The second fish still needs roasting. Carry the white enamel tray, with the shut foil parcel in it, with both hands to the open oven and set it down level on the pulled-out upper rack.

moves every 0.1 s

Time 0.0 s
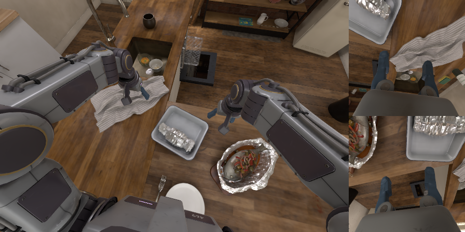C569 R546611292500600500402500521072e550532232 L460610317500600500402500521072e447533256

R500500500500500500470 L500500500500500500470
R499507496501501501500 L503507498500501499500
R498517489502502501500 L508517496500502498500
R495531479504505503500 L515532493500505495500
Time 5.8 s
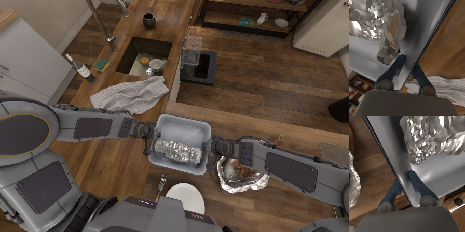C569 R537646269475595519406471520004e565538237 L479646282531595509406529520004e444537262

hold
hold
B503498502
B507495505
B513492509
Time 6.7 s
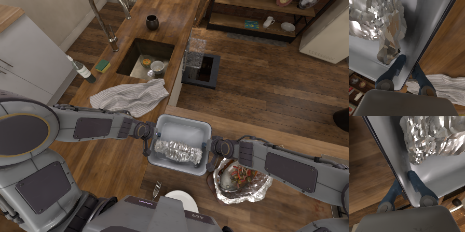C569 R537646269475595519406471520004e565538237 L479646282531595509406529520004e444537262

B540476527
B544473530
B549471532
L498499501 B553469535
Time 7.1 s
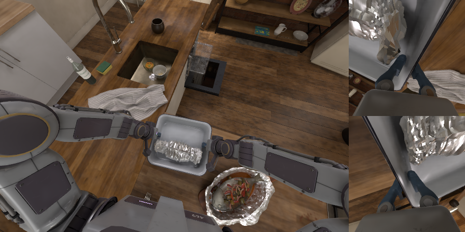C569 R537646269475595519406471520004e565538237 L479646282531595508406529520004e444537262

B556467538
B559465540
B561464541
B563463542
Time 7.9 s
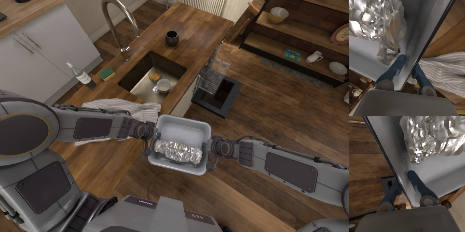C569 R537646269475595519406471520004e565538236 L479646282531595509406529520004e444537262

B566462544
B565462544
B563463543
B561465541
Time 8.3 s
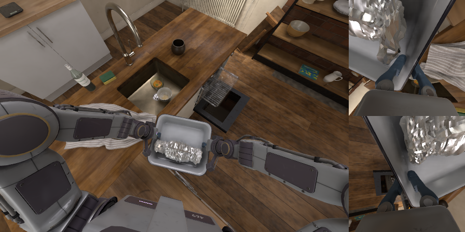C569 R537646269475595519406471520004e565538236 L479646282531595509406529520004e444537262

B558466539
B555467537
B552469534
B548472532
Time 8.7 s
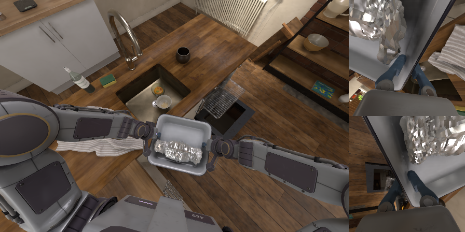C569 R537646269475595519406471520004e565538237 L479646282531595509406529520004e444537262

B544474529
B539477526
B534480523
B529483520
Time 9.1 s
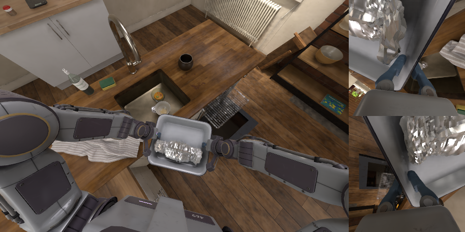C569 R537646269475595519406471520004e565538236 L479646282531595509406529520004e444537262

B524485516
B518488512
B512492508
B506496505
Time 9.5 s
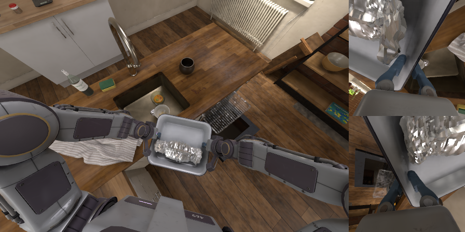C569 R537646269475595519406471520004e565538236 L479646282531595509406529520004e444537262

B502498503
B501495503
B503489506
B506481511
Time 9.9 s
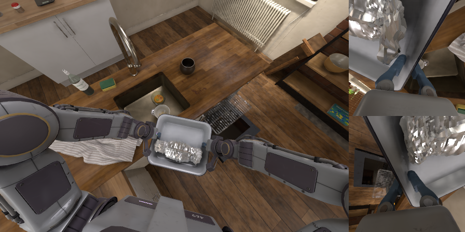C569 R537646269475595519406471520004e565538237 L479646282531595508406529520004e444537262

R504499501 B508475515
B509469519
B510463522
B512457525
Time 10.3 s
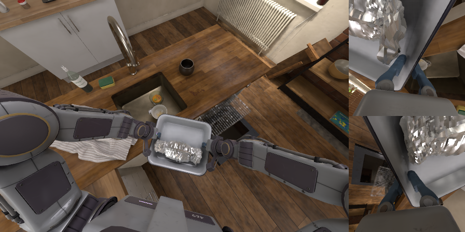C569 R537646269475595519406471520004e565538237 L479646282531595508406529520004e444537262

B514453528
B516448531
B517444534
B519440536
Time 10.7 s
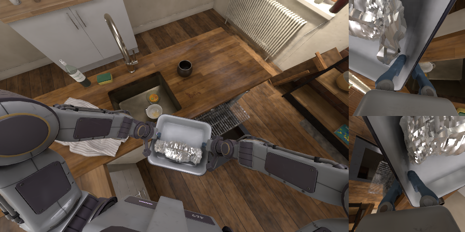C569 R537646269475595519406471520004e565538237 L479646282531595509406529520004e444537262

B520437538
B521433540
B521431542
B522429543
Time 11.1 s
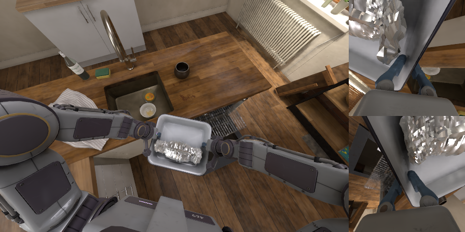C569 R537646269475595519406471520004e565538237 L479646282531595508406529520004e444537262

B522428544
B523427544
B523427544
B523427544
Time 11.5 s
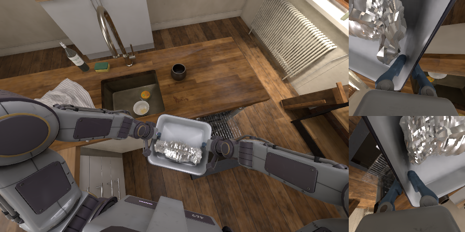C569 R537646269475595519406471520004e565538237 L479646282531595508406529520004e444537262

B523428544
B522429543
B521431541
B520433540
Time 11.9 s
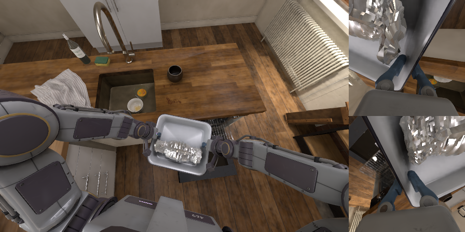C569 R537646269475595519406471520004e565538237 L479646282531595508406529520004e444537262

B520436538
B519440536
B517444534
B515449532
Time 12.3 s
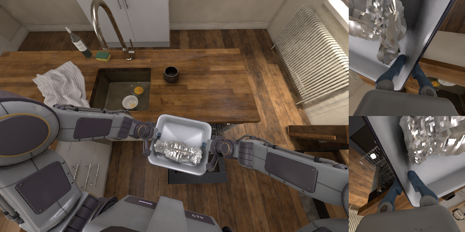C569 R537646269475595519406471520004e565538237 L479646282531595509406529520004e444537262

B514453528
B513458525
B511464522
B509470519
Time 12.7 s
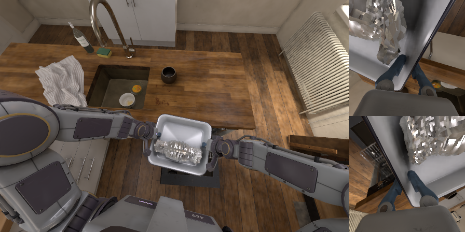C569 R537646269475595519406471520004e564538237 L479646282531595509406529520004e444537262

B507476515
B505481511
B503488507
B501494503
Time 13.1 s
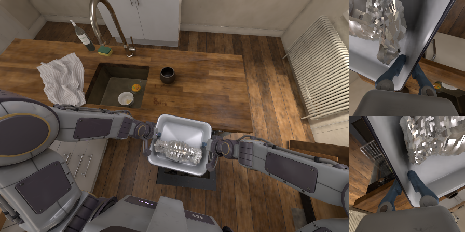C569 R537646269475595519406471520004e565538237 L479646282531595508406529520004e444537262

hold
hold
hold
hold
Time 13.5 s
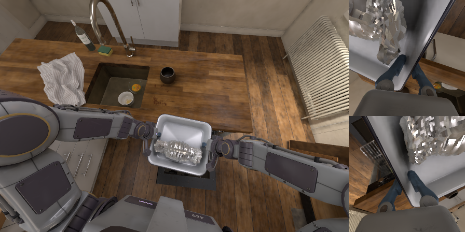C569 R537646269475595519406471520004e565538237 L479646282531595508406529520004e444537262

R509503496500500500500 L509503496500500500500
R518506491 L518506490
R531512485499498500500 L531512483499498501500
R541519482498497498500 L539518477499497502500
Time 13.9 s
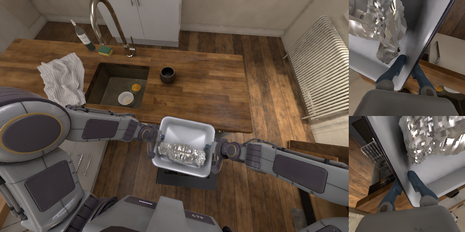C569 R542648267472594519407468519003e570540236 L485648279533594508407531519003e447539263

R547529482497495498500 L543529472498495503500
R548539482496493497500 L544539469497494503500e554533510
R544551485496493497500 L539550470496493504500e545549520
R536560488496493496500 L533559473496494504500e532563529
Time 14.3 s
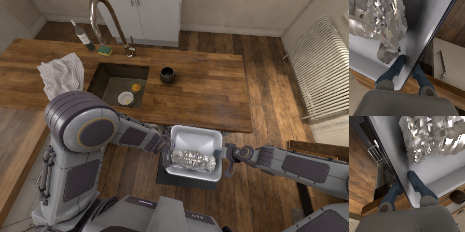C569 R556661262469594514406467513003e581548237 L498661270533594509406532512003e462548267

R527568491 L524566480496495504500e520573532
R519573493 L517570486e512582529
R512575495 L510573491
R507576497 L505574494e506577512
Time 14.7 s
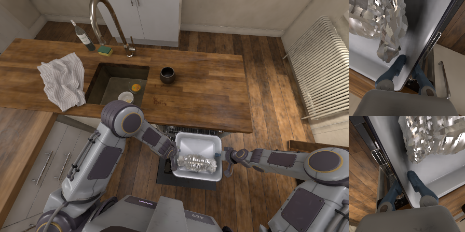C569 R563683259469594511406467511003e587568245 L504684266532594508406532508003e466573278

R503572498500500496500 L502570496
R501566500 L500565498e501565499
R500555500 L498554499e502551495
R500543501 L498542500
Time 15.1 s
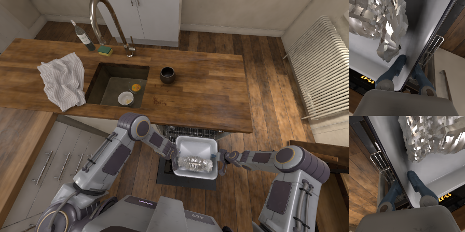C569 R563703259468594511406467510003e587589249 L505704265533594508406532508003e466595279

R499527501 L498526500
R500514501 L498513500
hold
hold
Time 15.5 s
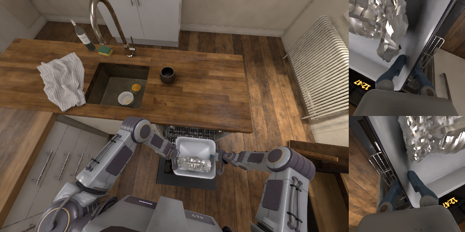C569 R563708259468594511406467510003e586596249 L505709265532594508406532508003e466601277

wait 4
R501500502
hold
hold
hold
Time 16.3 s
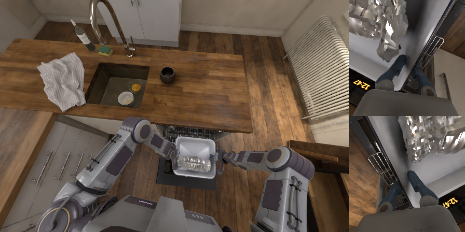C569 R563709259468594511406467510003e585596249 L505709265532594508405532507003e466601277

hold
R502501501 L500501500
R501505501e496503503 L500505500e504503499
R501512501e496510503 L499512500e504510499
R501520500e496518503 L499519499e504518499
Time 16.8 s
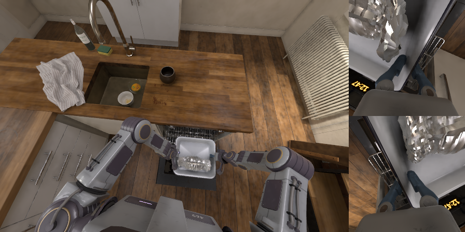C569 R563709259468594511406467510003e585596249 L505709265532594508405532507003e466601277

R501528500e496525503 L499527500e504525498
R501533500e495531503 L500532500e504530497
R501533501e495530503 L500532500e504530497
R501529501e495526503 L499528500e504527498
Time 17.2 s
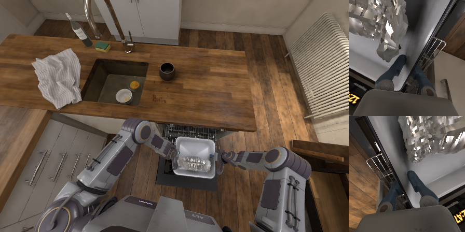C569 R563711259468594511406467510003e585597249 L505711265532594508405532507003e466602277

R501525501e496523504 L499525499e504523499
R501527501e496524504 L499527500e504525499
R501528501e496526503 L499528500e504527499
R501528500e496526503 L499528500e504526499
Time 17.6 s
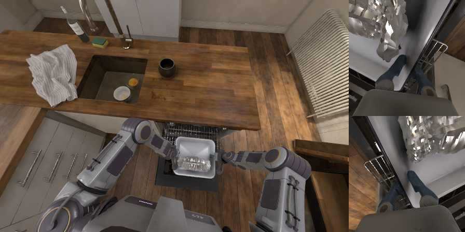C569 R563710259469594511406467510003e585597249 L505711265532594508405532507003e466602277

R501527500e497525503 L499527499e504525499
R502528501e496526503 L500528500e504526499
R502528501e497526503 L500527500e504526499
R501529501e496527503 L500528500e504527499
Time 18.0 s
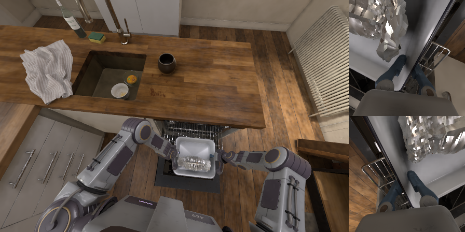C569 R563710259468594511406467510003e585597249 L505710265532594508405532507003e466602277

R501529500e496526503 L499528500e504526499
R501528500e496526503 L499528500e504526499
R501525501e497523503 L499525500e504523499
R501520501e497517504 L499519500e504518500
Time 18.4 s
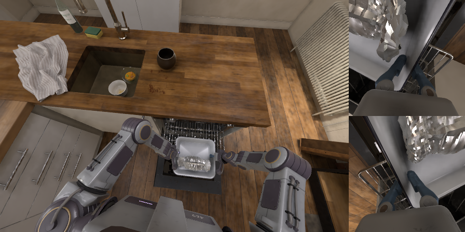C569 R563710259469594511406467510003e585597249 L505710265532594508405532507003e466602277

R501512501e498511503 L499512500
hold
hold
hold
hold
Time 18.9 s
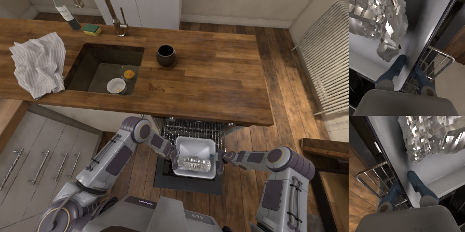C569 R563709259469594511406467510003e586596249 L505709265532594508405532507003e466601277

R502501509 L500501508
R503502518 L501502517
R505504531 L503503529
R505505540500500496500 L503504539
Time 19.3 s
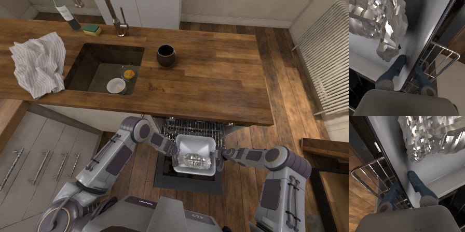C569 R564710265468594511406467510003e584597250 L505710271532594507405532508003e466602278

R506506546 L504505544499500503500
R506507548499500496500 L504506546498499503500
R506508548 L504508546
R506510546498500496500 L504509543498499504500
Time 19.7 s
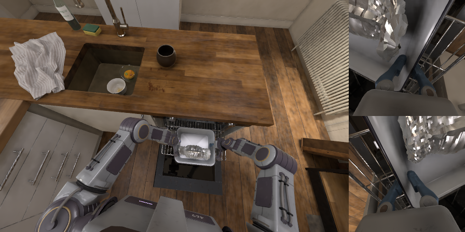C569 R565712279468594509406467510003e580602251 L507712285532594506405532507003e464604278

R505512538499500496500 L503511536
R504514530 L502513528
R503514519 L501513518
R502513511 L501512510
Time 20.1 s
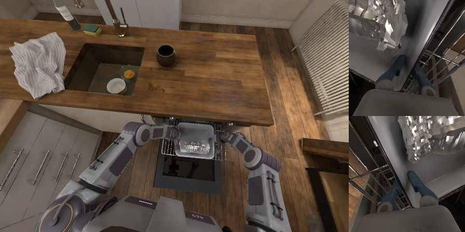C569 R566716288468594508406467510003e576611250 L508716293532595505405532506003e464610276

R501511505 L500510504
R502509503 L500509501
R501506502
hold
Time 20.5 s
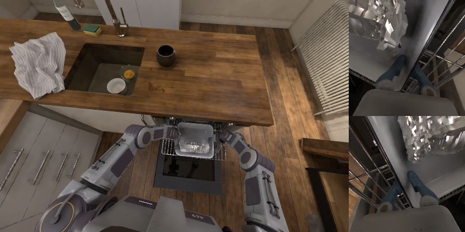C569 R566719289468594509406468510003e574616249 L508719294532595506405532506003e464614274

hold
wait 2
R500504499499500496520 L499504498499500504520
hold
hold
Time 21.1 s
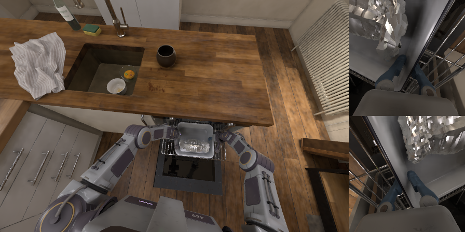C569 R566719289469595509406468510006e574616249 L508719294532595505405531506006e464614273

hold
hold
hold
R502495499500500499510 L498495500500500500510
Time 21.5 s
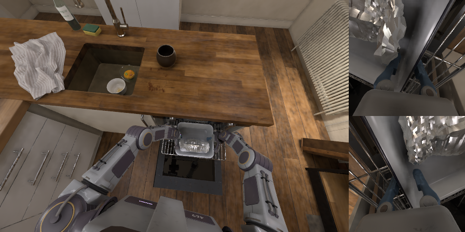C569 R566719289471595508405471510026e573616249 L508719294529596505404529506026e465615273

R505487498 L495486499
R511475495 L489474497
R517463492 L484463494
R521456482 L478456485
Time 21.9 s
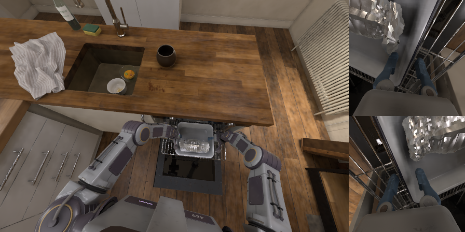C569 R569713288472596509405471510036e576608251 L505713293529595505404529506036e463607277

R522453470 L474453473
R519456456 L473455460
R514461445 L475461449
R509469439 L480468443
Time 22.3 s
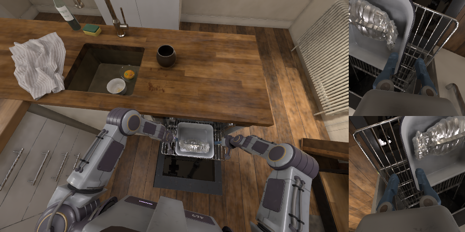C569 R575700277472596509405472510036e585590250 L497699283529595505405529506036e458590282

R504475438 L484476441
R500482444 L488482446
R498487453 L492487454
R498491466 L495491467
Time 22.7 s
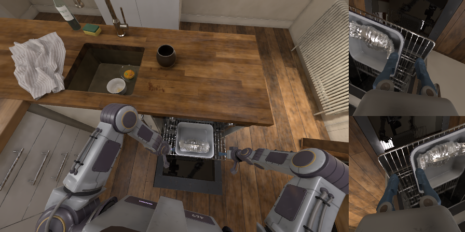C569 R576693259472596509405471510036e590580246 L493693267530595505405529506036e458584282

R499495480 L497495480
hold
L500499497
hold
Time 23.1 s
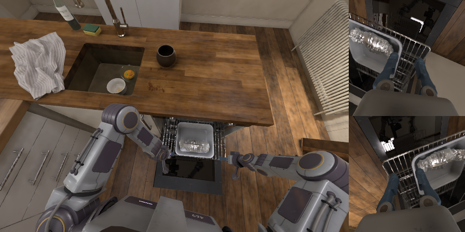C569 R576692254472596509405471510036e592578244 L492691262529595505405529506036e459584282

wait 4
R500500499
hold
hold
hold
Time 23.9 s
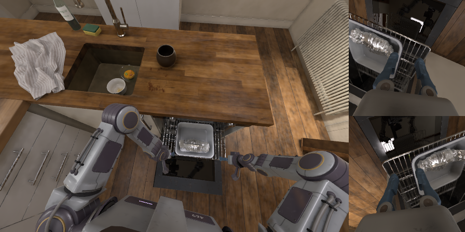C569 R576692254472596508405471510036e592578244 L492691261529595505405529506036e460584282

hold
hold
hold
hold
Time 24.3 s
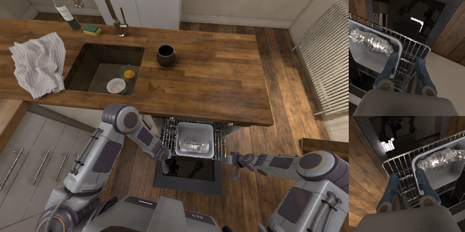C569 R576692254472596508405471510036e592578244 L492691261529595505405529506036e460584282

hold
hold
hold
hold
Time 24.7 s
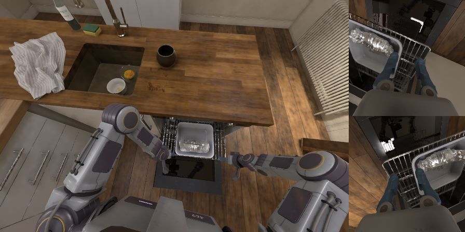C569 R576692254472596508405471510036e592578244 L492691261529595505405529506036e460584282

done
